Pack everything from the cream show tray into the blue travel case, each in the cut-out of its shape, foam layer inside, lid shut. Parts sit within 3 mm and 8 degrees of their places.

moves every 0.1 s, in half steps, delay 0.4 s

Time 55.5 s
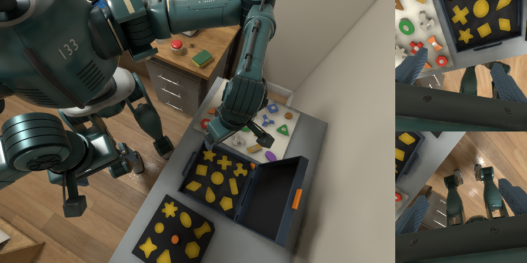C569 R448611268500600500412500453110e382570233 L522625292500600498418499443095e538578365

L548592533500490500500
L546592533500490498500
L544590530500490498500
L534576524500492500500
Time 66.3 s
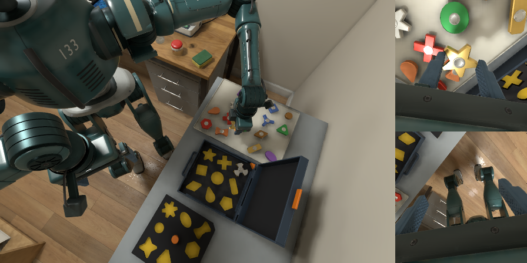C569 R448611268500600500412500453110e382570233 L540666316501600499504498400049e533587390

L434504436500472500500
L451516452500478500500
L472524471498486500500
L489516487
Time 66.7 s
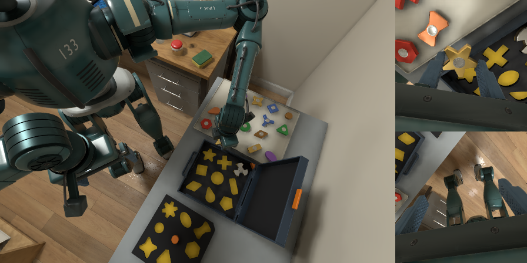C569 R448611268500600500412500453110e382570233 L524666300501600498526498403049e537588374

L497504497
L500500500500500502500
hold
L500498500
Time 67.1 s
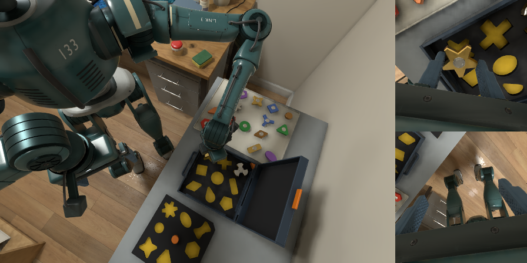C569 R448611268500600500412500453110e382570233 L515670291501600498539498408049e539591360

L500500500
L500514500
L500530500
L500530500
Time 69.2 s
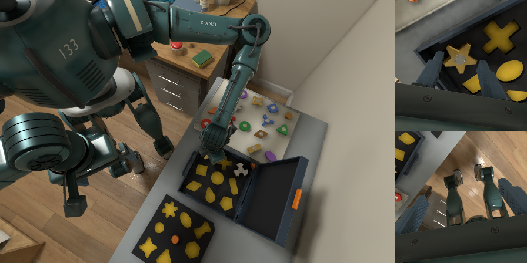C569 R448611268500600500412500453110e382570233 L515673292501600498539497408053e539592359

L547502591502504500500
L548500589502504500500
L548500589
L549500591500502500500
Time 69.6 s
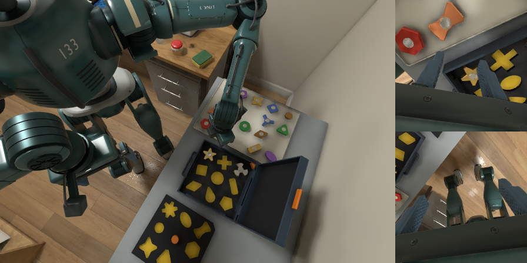C569 R448611268500600500412500453110e382570233 L524668308501600497537497407053e536588379

L550500589500504498500
L548500589e453494561
L548500589502502500500e452498557
L548502589500502500500
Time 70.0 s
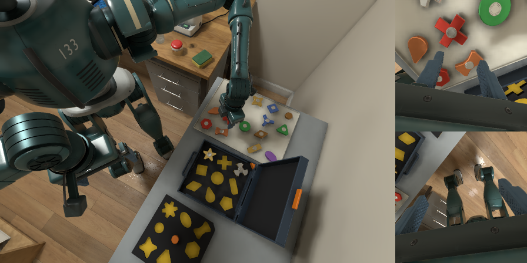C569 R448611268500600500412500453110e382570233 L534668328501600498535498406053e528586399

L548504589500504500500
L540508577
L527518551
L514520528
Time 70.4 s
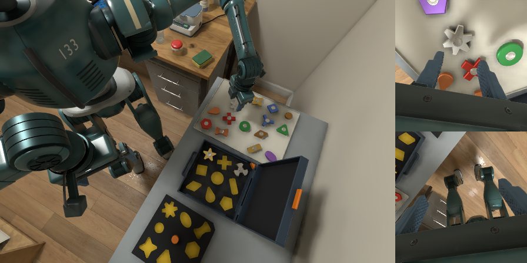C569 R448611268500600500412500453110e382570233 L545668348502600498532498405053e517584413

L506510510
hold
hold
L500500500500502500500
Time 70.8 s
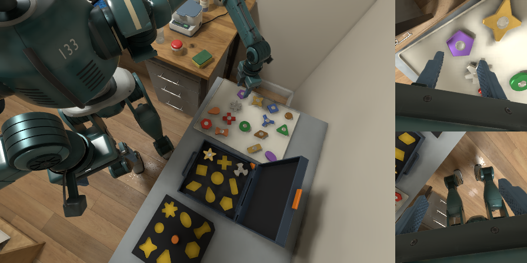C569 R448611268500600500412500453110e382570233 L554670364502600499531498405053e511583419

hold
hold
L500520498500500500503
L500538498
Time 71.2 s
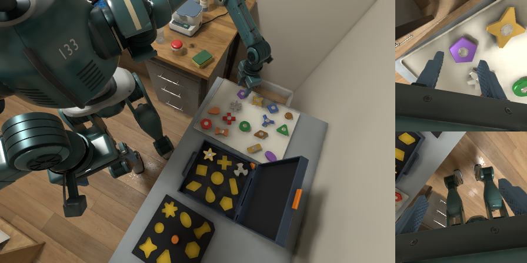C569 R448611268500600500412500453110e382570233 L555671366502600499530498405053e511583419

L500538500e512510490
L500526502
L500512500
hold
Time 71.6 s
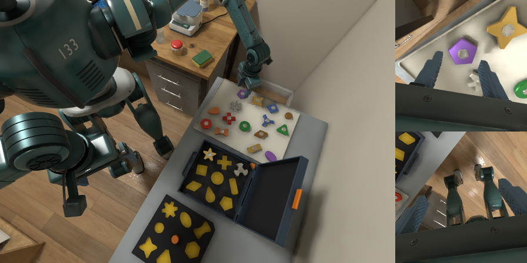C569 R448611268500600500412500453110e382570233 L555674365502600499530498405056e512583418

L500500500
hold
L500500500500500500460
L500500500500500500460
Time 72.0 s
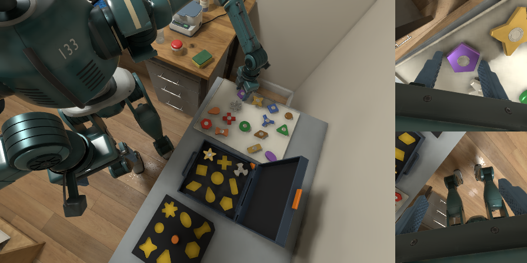C569 R448611268500600500412500453110e382570233 L555679365502600499530498405056e514584417

L500500500500500500460
L500500500500500500460
L500496500500500500490
L499468496500504500490
L497442487500510500490
L489440457500518500500
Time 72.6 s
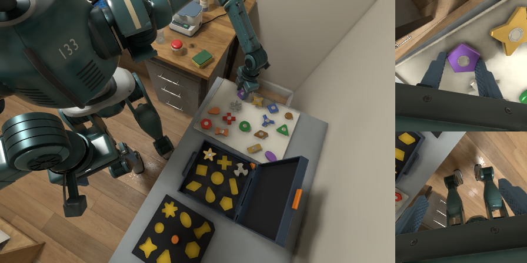C569 R448611268500600500412500453110e382570233 L555679365502600499530498405045e514584417

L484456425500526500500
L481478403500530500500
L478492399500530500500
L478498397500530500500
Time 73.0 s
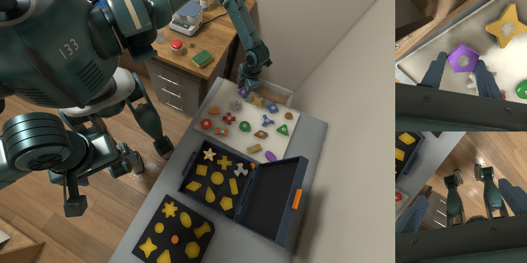C569 R448611268500600500412500453110e382570233 L554672364502600499526498404045e512583418

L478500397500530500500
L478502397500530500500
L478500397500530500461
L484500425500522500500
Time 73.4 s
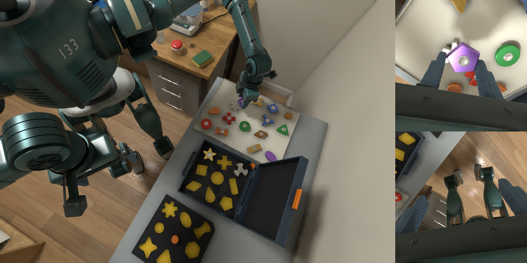C569 R448611268500600500412500453110e382570233 L550666345502600499506498400046e520584410

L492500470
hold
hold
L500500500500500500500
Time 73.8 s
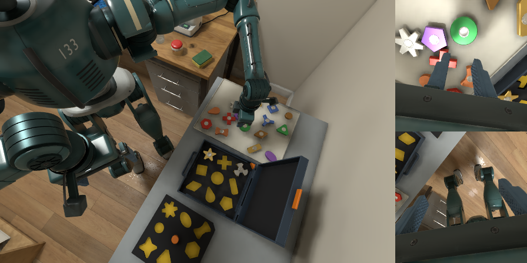C569 R448611268500600500412500453110e382570233 L545666322501600499483499402030e531587393

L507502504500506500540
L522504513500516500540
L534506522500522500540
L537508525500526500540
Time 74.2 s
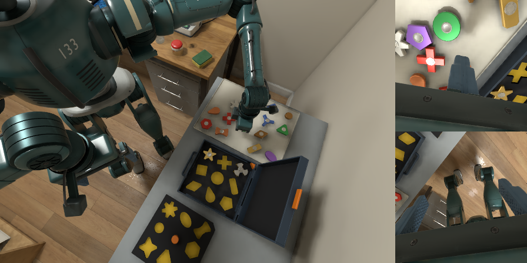C569 R448611268500600500412500453110e382570233 L544666318501600498479499402000e533587389

L534514522500526500535
L525522516500520500500
L514522509500512500500
L505512503
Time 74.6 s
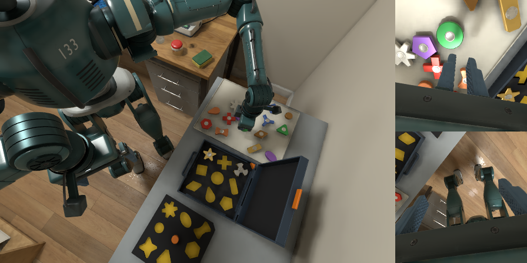C569 R448611268500600500412500453110e382570233 L548667320502600499469499405022e532587391

L502502500
hold
hold
L500518500
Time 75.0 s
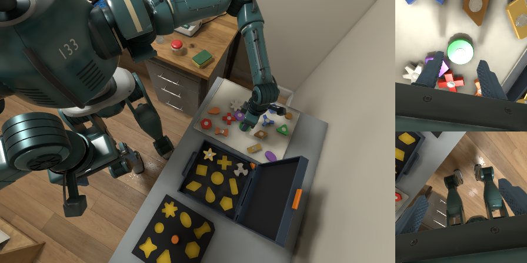C569 R448611268500600500412500453110e382570233 L554671324501600499455499411057e532587391

L500536500
L500536500
L500526500
L500514502
hold
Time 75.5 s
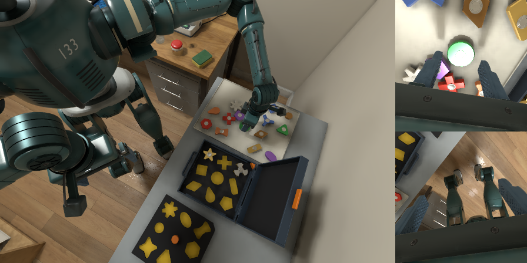C569 R448611268500600500412500453110e382570233 L554673324502600499455499411057e532588391

L500500500
hold
L500500500498500500460
L500500500498500500460
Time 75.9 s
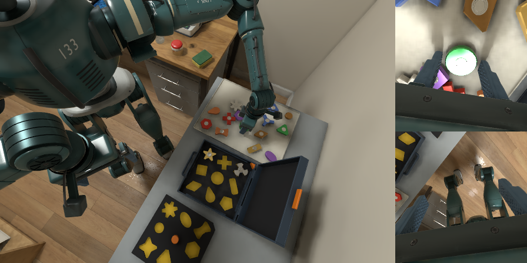C569 R448611268500600500412500453110e382570233 L554679324502600499455500411057e533589389

L500500500500500500460
L500500500500500500460
L500494498500500500490
L499468496500498500490
L492440488500496500490
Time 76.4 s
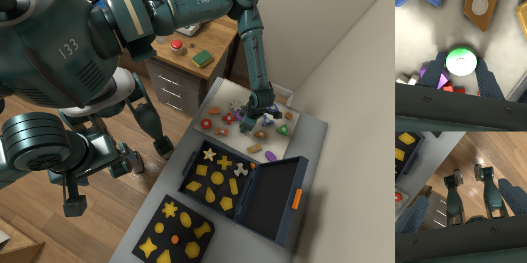C569 R448611268500600500412500453110e382570233 L554679324502600498455499411047e533588389

L476440460500492500500
L458458429500490500500
L450478413502490500500
L447492408500488500500
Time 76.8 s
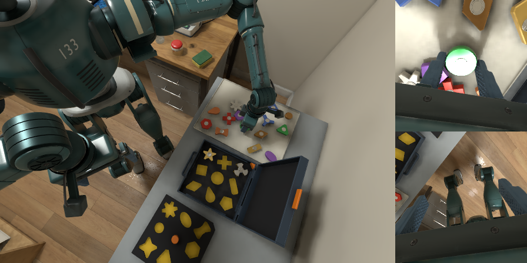C569 R448611268500600500412500453110e382570233 L554674323502600498456499410047e533588390

L445500406500488500500e521504415
L445500408500488502500e515506407
L445498406498488500500e508508408
L444502410498488500500
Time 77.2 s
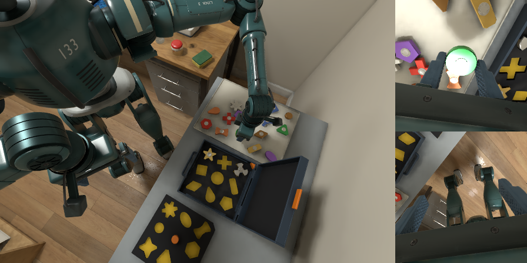C569 R448611268500600500412500453110e382570233 L545666308502600498463499407047e535589383

L447500408498488500500
L448504412500490502500
L460516434500492500500
L474524459500494500500
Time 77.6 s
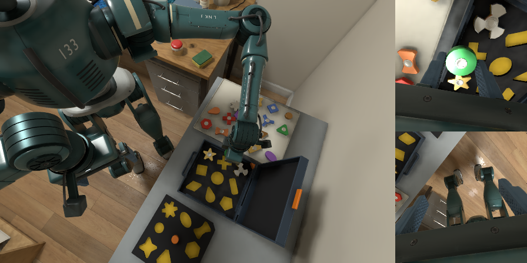C569 R448611268500600500412500453110e382570233 L532666287501600498471498404047e539590363

L490518481
hold
L500500500
hold
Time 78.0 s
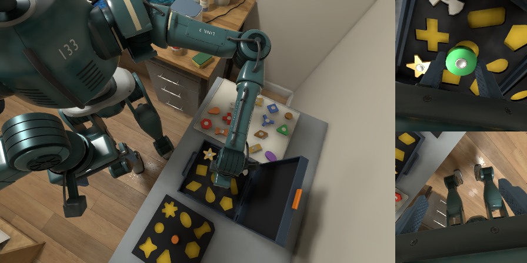C569 R448611268500600500412500453110e382570233 L522669271501600498479498402047e537594344

L500502500
L500516500
L500530500
L500530500
L500520500
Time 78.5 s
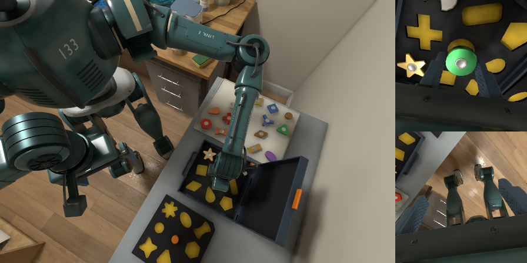C569 R448611268500600500412500453110e382570233 L521670269500600498479498402047e536595342

L500514500
L500512500
L500508500
hold
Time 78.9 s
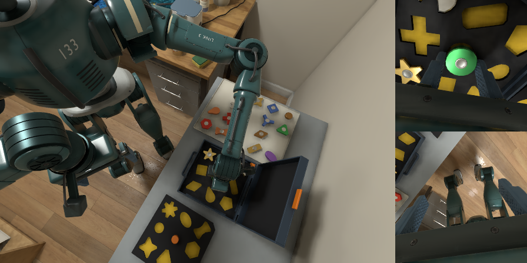C569 R448611268500600500412500453110e382570233 L521676269500600498479498402047e536597341

hold
hold
L500500500500500500510
L500500500500500500506
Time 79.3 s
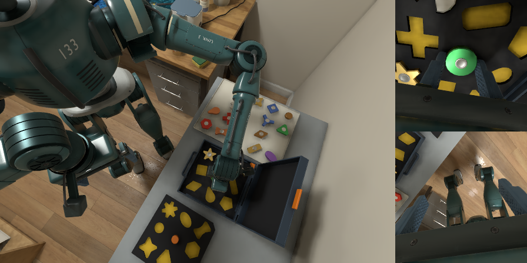C569 R448611268500600500412500453110e382570233 L521678269500600498479498402047e535598340

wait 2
L502484502500498500500
L502456509500492500500e507476514
L506446528500482500500e513468536
L514460558500472500500
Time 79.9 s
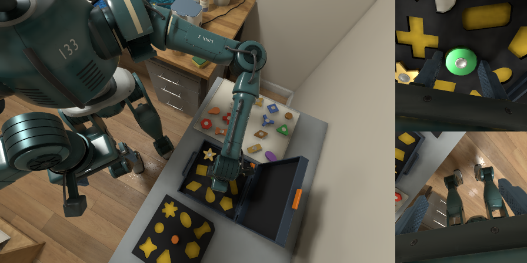C569 R448611268500600500412500453110e382570233 L521678269500600498479498402057e535598340

L521480581500466500500
L523492587500464500500
L521500589500464500500
L521502589500464500500
